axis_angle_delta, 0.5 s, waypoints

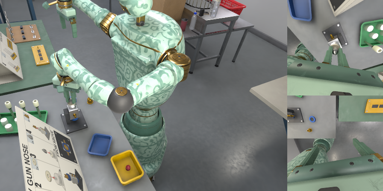R 298 -311 314, 0 1 -100, 0 -100 -1, 110. L 463 -14 145, 0 0 -100, 61 -80 0, 18. Base. Camera 719 691 821, -53 -53 -66, -75 65 9

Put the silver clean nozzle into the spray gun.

right position: 0.0 0.0 0.0
left position: 0.1 -0.1 -0.2; rotation: 0.00 0.00 -1.00 63.5; gripper: 0.0
